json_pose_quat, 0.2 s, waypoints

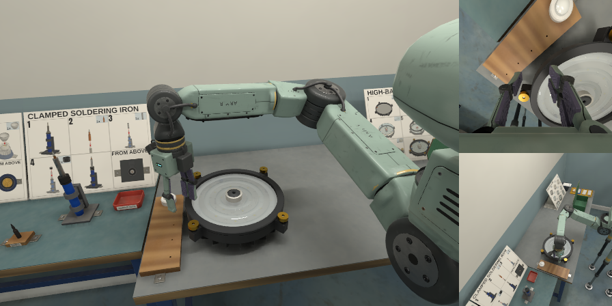R 531 395 118, 0 0 -100, 74 -67 0, 50. Base. Camera 51 324 493, 88 -11 -47, -14 -99 -4
{"arm": {"position": [0.531, 0.395, 0.118], "rotation": [0.001, 0.914, 0.405, -0.002], "gripper": 0.050}, "base": [0.000, 0.000, 0.000]}

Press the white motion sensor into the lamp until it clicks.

{"arm": {"position": [0.588, 0.421, 0.119], "rotation": [0.000, 0.914, 0.405, 0.001], "gripper": 0.062}}
